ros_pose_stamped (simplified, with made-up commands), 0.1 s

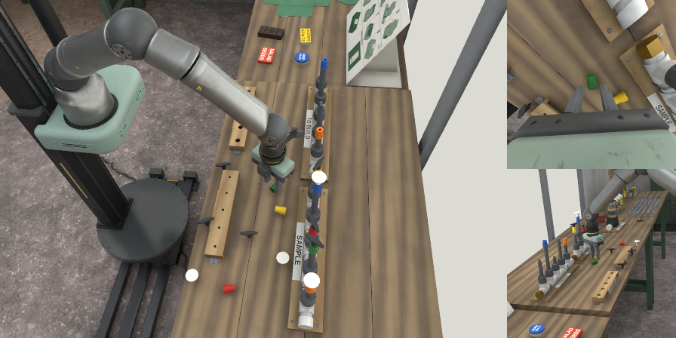R 616 -145 42, 0 0 -100, 82 -57 0, 32. Camera 700 -746 959, -13 57 -81, 99 15 -5
pose: {position: {x: 0.6158, y: -0.1454, z: 0.0425}, orientation: {x: 0.885, y: 0.466, z: -0.002, w: 0.002}}
gripper: {position: 0.0319}

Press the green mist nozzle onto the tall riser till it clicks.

pose: {position: {x: 0.6165, y: -0.1453, z: 0.0423}, orientation: {x: 0.886, y: 0.464, z: -0.003, w: 0.001}}
